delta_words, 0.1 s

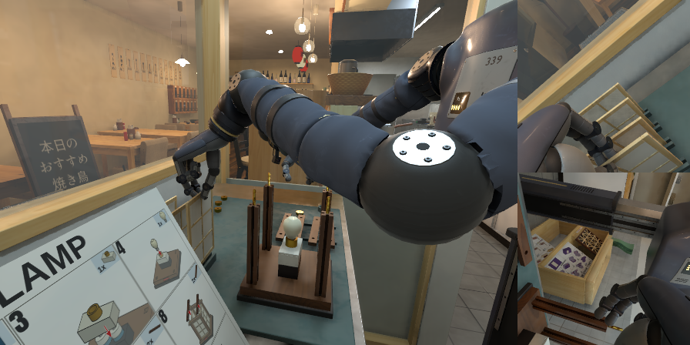R 108 182 677, -16 49 -86, 98 -3 -21, 36, tips 15 21 124, 24 72 125, 6 73 125, -10 40 66, -21 39 59. L -114 175 517, -1 100 0, 97 1 -25, 0, tips 15 -39 124, 23 -53 125, 7 -53 125, -10 -41 57, -21 -40 52. Base. Camera 380, 1 24 97, 100 -2 0

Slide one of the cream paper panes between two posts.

R right 0 open 1t500500500i500500500m500500500r500500500l500500500 L up 1t502484493i498507497m498508496r499499499l500500500 B500500500
